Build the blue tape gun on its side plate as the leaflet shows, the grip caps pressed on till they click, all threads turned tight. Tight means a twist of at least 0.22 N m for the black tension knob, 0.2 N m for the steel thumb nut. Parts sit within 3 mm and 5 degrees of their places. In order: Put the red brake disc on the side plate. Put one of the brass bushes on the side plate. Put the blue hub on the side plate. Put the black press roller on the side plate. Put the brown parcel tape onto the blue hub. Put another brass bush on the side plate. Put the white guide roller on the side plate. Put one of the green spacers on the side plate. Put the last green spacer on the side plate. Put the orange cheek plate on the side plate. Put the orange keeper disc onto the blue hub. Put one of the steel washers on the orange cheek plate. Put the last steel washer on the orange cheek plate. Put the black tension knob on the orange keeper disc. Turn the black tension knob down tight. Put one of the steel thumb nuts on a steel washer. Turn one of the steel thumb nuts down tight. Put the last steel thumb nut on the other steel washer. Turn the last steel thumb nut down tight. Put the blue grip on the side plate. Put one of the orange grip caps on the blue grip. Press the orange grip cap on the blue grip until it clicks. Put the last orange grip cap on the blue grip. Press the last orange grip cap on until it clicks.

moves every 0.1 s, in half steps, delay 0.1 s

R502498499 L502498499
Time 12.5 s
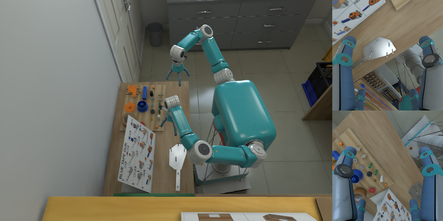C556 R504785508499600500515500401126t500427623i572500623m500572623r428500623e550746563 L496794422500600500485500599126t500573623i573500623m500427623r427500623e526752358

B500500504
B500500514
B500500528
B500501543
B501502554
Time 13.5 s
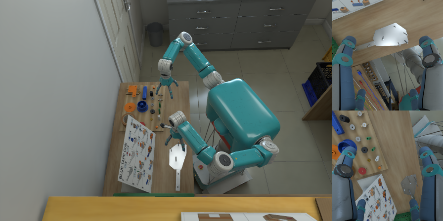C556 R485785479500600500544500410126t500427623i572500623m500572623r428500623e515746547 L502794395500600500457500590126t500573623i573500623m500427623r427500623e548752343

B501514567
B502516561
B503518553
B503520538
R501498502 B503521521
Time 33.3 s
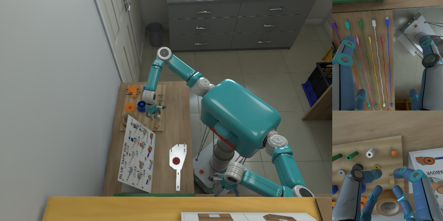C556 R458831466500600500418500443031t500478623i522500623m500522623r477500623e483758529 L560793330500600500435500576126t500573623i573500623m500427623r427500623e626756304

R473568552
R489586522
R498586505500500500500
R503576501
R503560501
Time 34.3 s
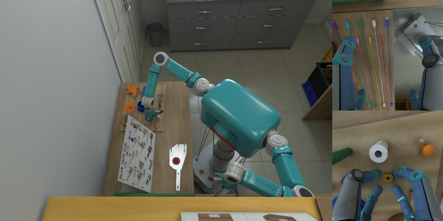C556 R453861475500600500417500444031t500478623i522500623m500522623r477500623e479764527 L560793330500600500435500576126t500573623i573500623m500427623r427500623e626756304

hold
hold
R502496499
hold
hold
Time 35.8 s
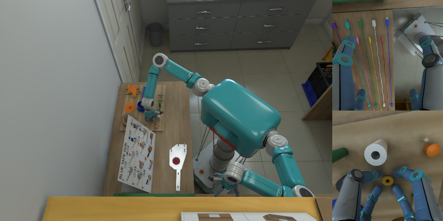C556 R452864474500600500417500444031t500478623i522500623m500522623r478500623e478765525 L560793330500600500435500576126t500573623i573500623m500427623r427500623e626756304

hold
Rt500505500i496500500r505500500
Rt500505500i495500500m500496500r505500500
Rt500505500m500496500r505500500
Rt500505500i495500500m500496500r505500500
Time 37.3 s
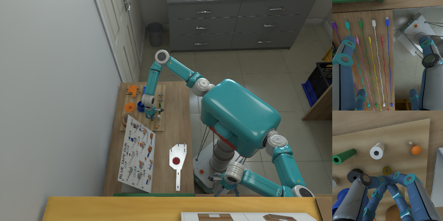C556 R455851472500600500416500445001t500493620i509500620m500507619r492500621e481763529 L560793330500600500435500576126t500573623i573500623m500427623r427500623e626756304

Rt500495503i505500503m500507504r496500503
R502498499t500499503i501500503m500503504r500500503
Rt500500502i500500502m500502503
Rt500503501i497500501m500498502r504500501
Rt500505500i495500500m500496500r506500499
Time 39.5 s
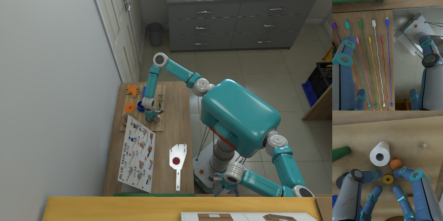C556 R453863474500600500422500438031t500478623i523500623m500523623r477500623e478765526 L560793330500600500435500576126t500573623i573500623m500427623r427500623e626756304

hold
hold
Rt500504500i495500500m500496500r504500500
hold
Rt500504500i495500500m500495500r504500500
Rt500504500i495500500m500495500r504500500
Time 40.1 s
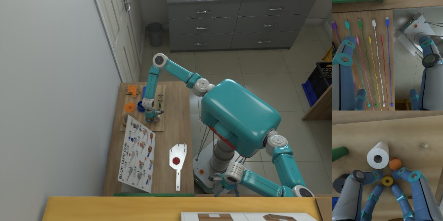C556 R453864473500600499422499438025t500481623i519500623m500519623r480500623e478765525 L560793330500600500435500576126t500573623i573500623m500427623r427500623e626756304

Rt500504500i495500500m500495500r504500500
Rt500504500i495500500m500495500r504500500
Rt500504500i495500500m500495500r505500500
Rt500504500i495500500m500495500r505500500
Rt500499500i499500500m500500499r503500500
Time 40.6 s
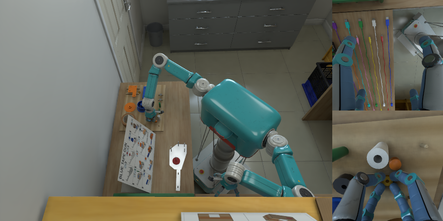C556 R453864473500600499422499437015t500486623i514500624m500514624r485500623e478765525 L560793330500600500435500576126t500573623i573500623m500427623r427500623e626756304

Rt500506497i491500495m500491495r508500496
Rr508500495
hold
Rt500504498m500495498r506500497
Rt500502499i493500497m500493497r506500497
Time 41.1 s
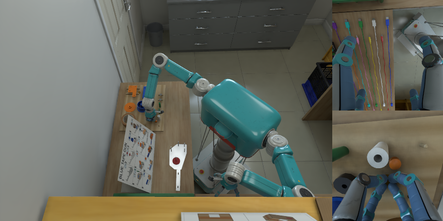C556 R453863473500600499422499438007t500490621i510500622m500511621r488500622e478765525 L560793330500600500435500576126t500573623i573500623m500427623r427500623e626756304

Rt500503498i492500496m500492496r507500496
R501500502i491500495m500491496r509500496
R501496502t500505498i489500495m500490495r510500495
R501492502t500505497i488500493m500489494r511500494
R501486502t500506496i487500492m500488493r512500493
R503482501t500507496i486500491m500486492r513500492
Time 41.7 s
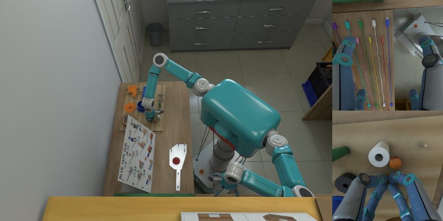C556 R453863474500600500422500438006t500490621i510500622m500510622r489500622e478765526 L560794330500600500435500576126t500573623i573500623m500427623r427500623e626756304

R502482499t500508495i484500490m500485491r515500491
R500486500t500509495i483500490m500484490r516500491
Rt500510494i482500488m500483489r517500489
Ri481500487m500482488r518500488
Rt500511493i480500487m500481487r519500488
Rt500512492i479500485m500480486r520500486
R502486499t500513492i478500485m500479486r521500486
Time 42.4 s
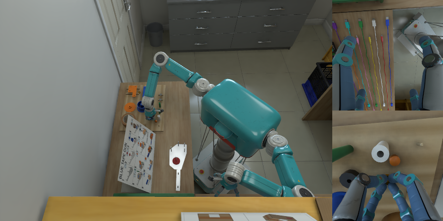C556 R453860474500600500422500438006t500490621i510500622m500510622r489500622e479764527 L560793330500600500435500576126t500573623i573500623m500427623r427500623e626756304

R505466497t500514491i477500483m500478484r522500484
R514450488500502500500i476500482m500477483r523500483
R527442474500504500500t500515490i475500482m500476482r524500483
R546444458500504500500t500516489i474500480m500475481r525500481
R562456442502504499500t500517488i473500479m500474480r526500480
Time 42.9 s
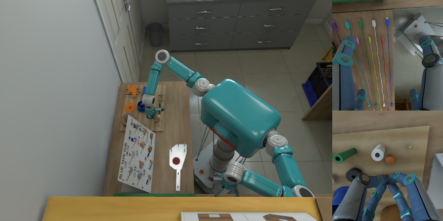C556 R456851471500600499421499439006t500491621i510500622m500510622r489500622e482763529 L560793330500600500435500576126t500573623i573500623m500427623r427500623e626756304

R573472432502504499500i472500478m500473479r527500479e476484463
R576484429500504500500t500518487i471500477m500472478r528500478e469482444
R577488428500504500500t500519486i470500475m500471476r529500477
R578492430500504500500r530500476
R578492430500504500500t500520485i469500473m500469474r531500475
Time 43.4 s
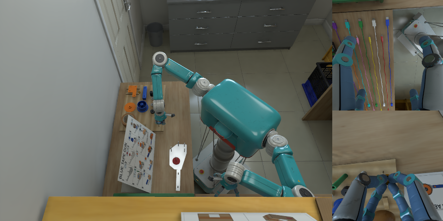C556 R475844453500600500419500442006t500491621i510500622m500510622r489500622e476759518 L560793330500600500435500576126t500573623i573500623m500427623r427500623e626756304

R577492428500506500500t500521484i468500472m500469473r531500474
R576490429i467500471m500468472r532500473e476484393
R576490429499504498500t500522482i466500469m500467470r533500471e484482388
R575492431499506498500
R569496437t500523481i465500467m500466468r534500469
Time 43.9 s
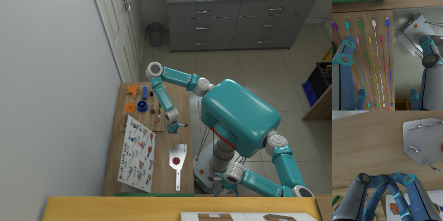C556 R496842433500600500417500445006t500491621i510500622m500510622r489500622e468755491 L560794330500600500435500576126t500573623i573500623m500427623r427500623e626756304

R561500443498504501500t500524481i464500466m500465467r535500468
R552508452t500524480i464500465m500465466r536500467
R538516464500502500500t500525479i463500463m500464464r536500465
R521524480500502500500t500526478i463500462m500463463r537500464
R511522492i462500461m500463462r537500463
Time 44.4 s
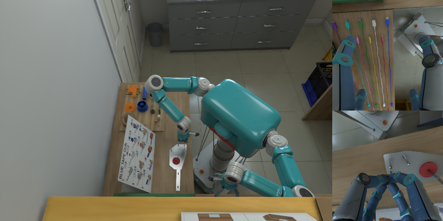C556 R511844419500600500415500448006t500491621i510500622m500510622r489500622e469756466 L560794330500600500435500576126t500573623i573500623m500427623r427500623e626756304

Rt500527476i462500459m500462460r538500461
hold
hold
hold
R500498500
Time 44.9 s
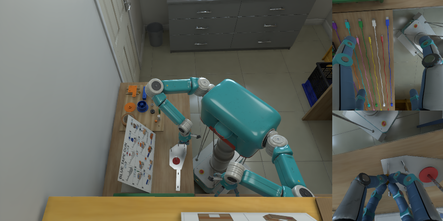C556 R512847418500600500415500448006t500491621i510500622m500510622r489500622e469758463 L560793330500600500435500576126t500573623i573500623m500427623r427500623e626756304

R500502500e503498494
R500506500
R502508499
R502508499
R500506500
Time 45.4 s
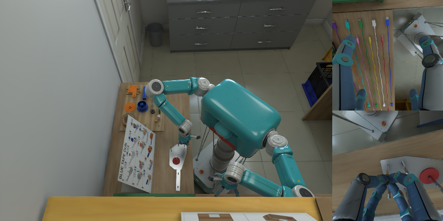C556 R512849417500600500415500448006t500491621i510500622m500510622r489500622e469758462 L560793330500600500435500576126t500573623i573500623m500427623r427500623e626756304

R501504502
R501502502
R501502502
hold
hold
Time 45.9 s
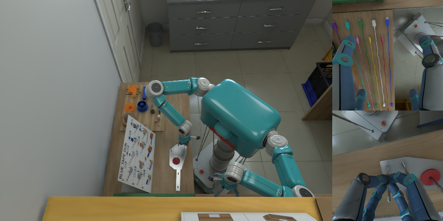C556 R512851417500600500415500448006t500491621i510500622m500510622r489500622e469760461 L560794330500600500435500576126t500573623i573500623m500427623r427500623e626756304

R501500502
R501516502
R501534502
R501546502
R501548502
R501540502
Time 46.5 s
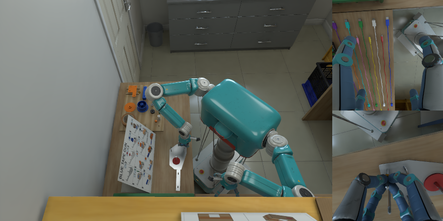C556 R512857417500600500415500448006t500491621i510500622m500510622r489500622e468765459 L560793330500600500435500576126t500573623i573500623m500427623r427500623e626756304

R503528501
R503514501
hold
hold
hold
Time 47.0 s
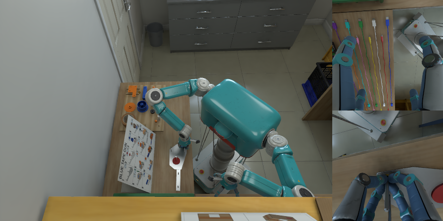C556 R512864417500600500415500448006t500491621i510500622m500510622r489500622e468770457 L560793330500600500435500576126t500573623i573500623m500427623r427500623e626756304

Rt500522481i466500466m500466467r534500468
R500498500500498500500t500500496i488500489m500489490r511500490
Rt500470503i524500502m500525502r475500502
R501494502500502500500t500463504i540500502m500541502r461500502
R501476502t500462503i545500502m500545503r456500502
R500454500t500480500i528500500m500527500r474500500e504462512
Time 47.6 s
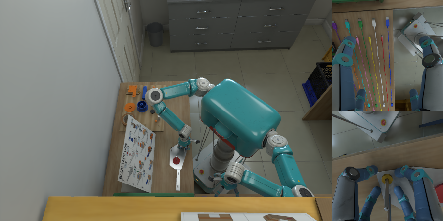C556 R512864417500600500414500448058t500462624i533500624m500533624r466500624e468770457 L560794330500600500435500576126t500573623i573500623m500427623r427500623e626756304

R502432499t500492499i511500499m500510499r490500499e507446517
R501416502e507440530
R491408514e506438551
R476408528500502500500i499500500e506440576
R457426547500504500500
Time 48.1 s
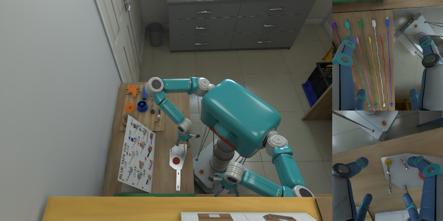C556 R511843419500600500414500448088t500449623i551500623m500551623r449500623e469757464 L560794330500600500435500576126t500573623i573500623m500427623r427500623e626756304

R442454566500504500500
R433480578
R429496580502504499500
R427504581502504499500
R429506580500504500500
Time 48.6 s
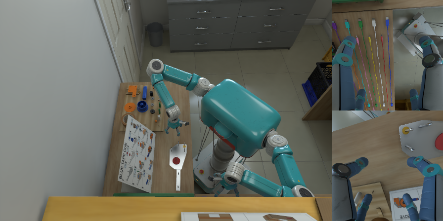C556 R494836438500600500412500452088t500449623i551500623m500551623r449500623e470753497 L560793330500600500435500576126t500573623i573500623m500427623r427500623e626756304

R429506580
R428506578500502500500
R428506578500502500500
R429506580501504502500
R429506580501504502500
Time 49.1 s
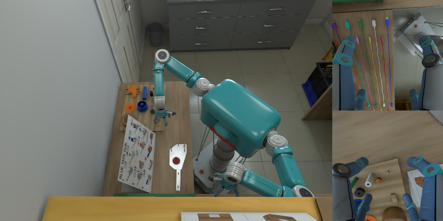C556 R474838459501600500411500454088t500449623i551500623m500551623r449500623e480759525 L560793330500600500435500576126t500573623i573500623m500427623r427500623e626756304

R428506578
R428506578500502500500
R428506578500504500500
R428506578
R428506578501502502500
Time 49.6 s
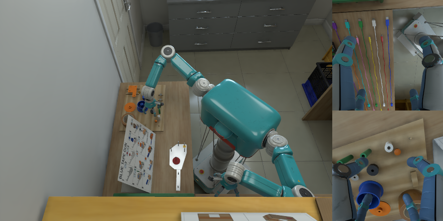C556 R454840481501600500410501457088t500449623i551500623m500551623r449500623e490763538 L560793330500600500435500576126t500573623i573500623m500427623r427500623e626756304

R433506576501504502500
R437510569
R448516556
R459522546501502502500
R474526532
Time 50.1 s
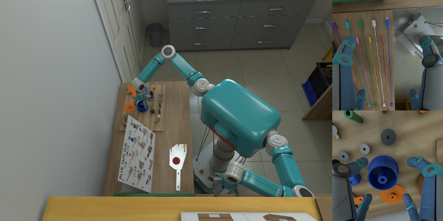C556 R437844499500600500409500459088t500449623i551500623m500551623r449500623e491763539 L560793330500600500435500576126t500573623i573500623m500427623r427500623e626756304

R486526516500502500500
R495516507
hold
hold
hold
R501504502
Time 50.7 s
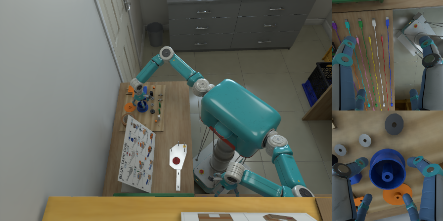C556 R434849502500600500408500460088t500449623i551500623m500551623r449500623e489764537 L560793330500600500435500576126t500573623i573500623m500427623r427500623e626756304

R501514502
R503524501
R503528501
R500526500
R501520502
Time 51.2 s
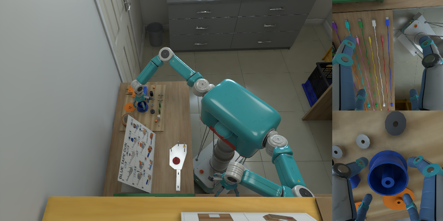C556 R434854503500600500408500460088t500449623i551500623m500551623r449500623e487764536 L560793330500600500435500576126t500573623i573500623m500427623r427500623e626756304

R501510502
hold
hold
Rt500504500i496500500m500496500r505500500
Ri495500500m500495500
Rt500504500i495500500r505500500
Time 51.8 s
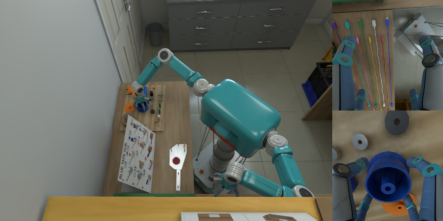C556 R434857503500600500408500460085t500451623i549500623m500549623r451500623e486765535 L560793330500600500435500576126t500573623i573500623m500427623r427500623e626756304

Rt500503500i495500500m500495500r505500500
Ri495500500m500495500r505500500
Rt500504500i495500500m500495500r505500500
Rt500505500i495500500m500495500r505500500
Rt500505500i495500500m500495500r505500500
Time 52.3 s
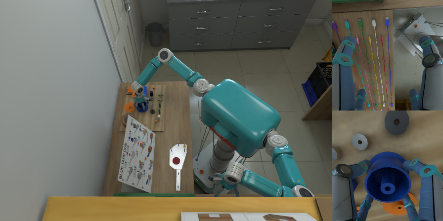C556 R434857503500600500408500460073t500456623i543500623m500543623r457500623e486765535 L560793330500600500435500576126t500573623i573500623m500427623r427500623e626756304

Rt500505500i500500499m500499500r501500500
Rt500503499i495500499m500495499r504500499
Rt500508499i487500498m500487498r513500498
Rt500513497i479500495m500479495r521500495
Rt500515497i478500495m500478495r522500495
hold
R502498499500498500500
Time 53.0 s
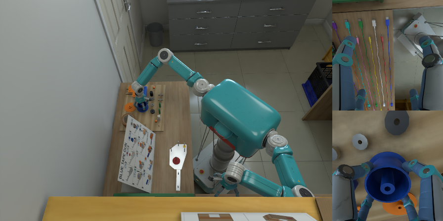C556 R434857503500600500408500460067t500460623i540500623m500540623r460500623e486765535 L560793330500600500435500576126t500573623i573500623m500427623r427500623e626756304

hold
R502494499500500500500
R502476499
R503454496
R511440483500498500500
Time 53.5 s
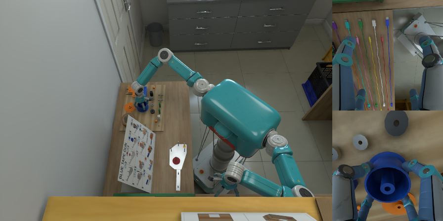C556 R434855502500600500409500459067t500460623i540500623m500540623r460500623e487765536 L560794330500600500435500576126t500573623i573500623m500427623r427500623e626756304

R522434464500496500500
R534444439500494500500
R544460420500494500500
R552474410500494500500
R553484407500494500500
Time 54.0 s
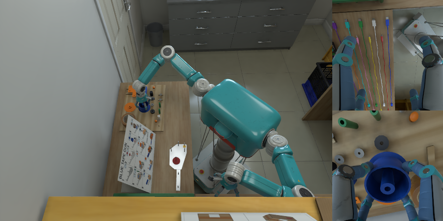C556 R441841490500600500410500456067t500460623i540500623m500540623r460500623e490763538 L560793330500600500435500576126t500573623i573500623m500427623r427500623e626756304

R554488409500494500500
R554488409500494500500
R554486409498494501500e463492452
R554488409497494499500e461488443
R554488409499494498500
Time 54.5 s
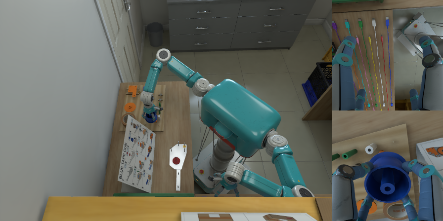C556 R456838465500600500413500451067t500460623i540500623m500540623r460500623e481762528 L560793330500600500435500576126t500573623i573500623m500427623r427500623e626756304

R554488409500494500500
R552486410500494500500
R553486407500494500500
R554488409500496500500e470488405
R552488410500494500500e478486401
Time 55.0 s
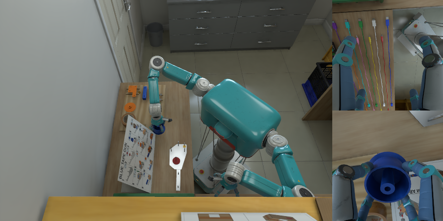C556 R472835437500600501416500446067t500460623i540500623m500540623r460500623e469759503 L560793330500600500435500576126t500573623i573500623m500427623r427500623e626756304

R551486408498494501500e484490400
R553486407497494499500e490494399
R554488409499494498500e498492397
R552488410500494500500
R549490413498494501500
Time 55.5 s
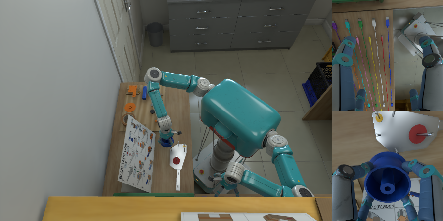C556 R484833414500600500419501442067t500460623i540500623m500540623r460500623e467756480 L560794330500600500435500576126t500573623i573500623m500427623r427500623e626756304

R547492421498496501500
R538500435500496500500
R533510447500496500500
R522520464
R510522481498498501500
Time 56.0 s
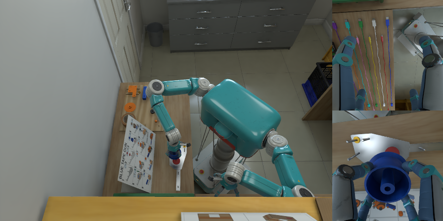C556 R496833394500600501421501438067t500460623i540500623m500540623r460500623e470758458 L560794330500600500435500576126t500573623i573500623m500427623r427500623e626756304

R504514495
R504504500
hold
hold
hold
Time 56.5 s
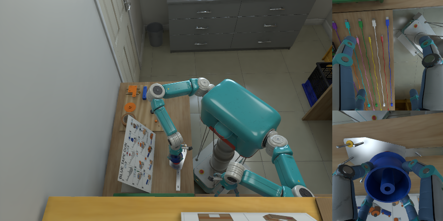C556 R497837391500600500422500438067t500460623i540500623m500540623r460500623e471760454 L560794330500600500435500576126t500573623i573500623m500427623r427500623e626756304

R502500504
R502502504
R502504504
R501504502
R503504501
R503504501
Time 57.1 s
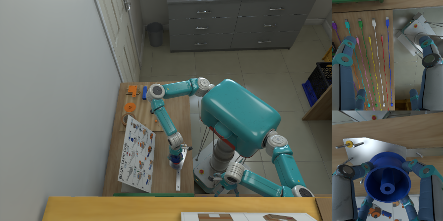C556 R498838391500600500422500438067t500460623i540500623m500540623r460500623e471761454 L560794330500600500435500576126t500573623i573500623m500427623r427500623e626756304

R501506502
R501508502
R501508502
R501508502
R503506501e501500497
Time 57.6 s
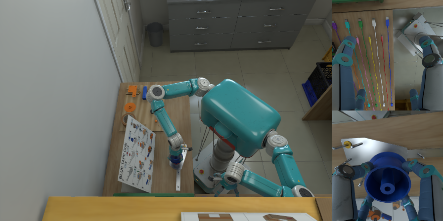C556 R498841391500600500422500438067t500460623i540500623m500540623r460500623e471762454 L560794330500600500435500576126t500573623i573500623m500427623r427500623e626756304

Re503496496
hold
R501498502
hold
Ri479501496r521501495
R500500500i479501496r521501495
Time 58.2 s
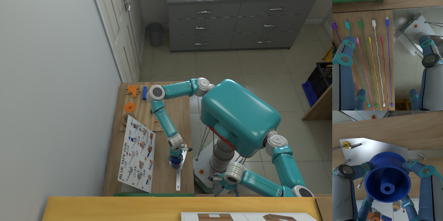C556 R498842391500600500422500438067t500460623i540500623m500540623r460500623e471762453 L560794330500600500435500576126t500573623i573500623m500427623r427500623e626756304

R500516500i479501496r521501495
R503536501i479501495r521501495
R503550501i479501495r521501495
R501554502i479501495r521501495
R501544502i479501495r521501495
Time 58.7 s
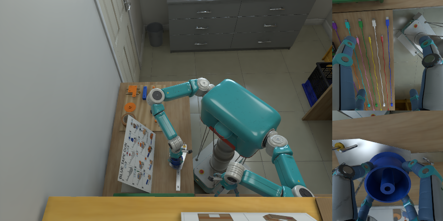C556 R498851391500600500422500438067t500460623i540500623m500540623r460500623e470767452 L560794330500600500435500576126t500573623i573500623m500427623r427500623e626756304

R500530500i479501495r521501495
R500514500i479501495r521501495
Ri479501495r521501495
Ri479501495r521501495
Ri479501495r521501495
Rt500511498i484501497m500484497r516501497
R503498501500498500500t500504499i494500499m500494499r506500499
